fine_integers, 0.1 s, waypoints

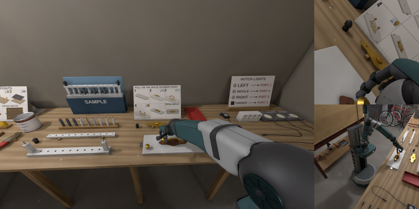R 496 244 905, 0 0 -100, 89 46 0, 6, tips 5 32 125, 25 61 126, 6 44 70. Base. Head 12 31. Camera 28 191 1451, 84 17 -52, 20 -98 0
49551,24370,90520,-16341,-26810,-12,577,494,3204,12475,2487,6136,12556,625,4425,7037,0,0,0,2014,5434

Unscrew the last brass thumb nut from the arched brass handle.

49619,24398,90504,-16372,-26763,-101,0,814,4781,12181,2395,4759,12150,619,4427,6905,-27,0,-2,2008,5453
